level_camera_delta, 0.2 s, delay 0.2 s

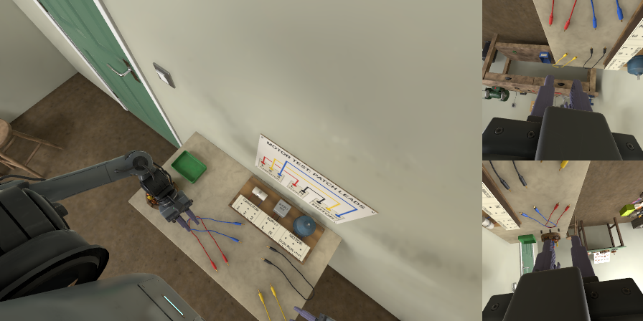R 173 818 -197, -64 71 32, -44 0 -90, 26. L -175 818 81, 45 71 -54, 77 -1 64, 26. Base. Head 39 68. Camera 1893, 0 93 37, 100 0 0

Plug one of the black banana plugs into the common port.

R500505500 L500505500500500501500 B500500500
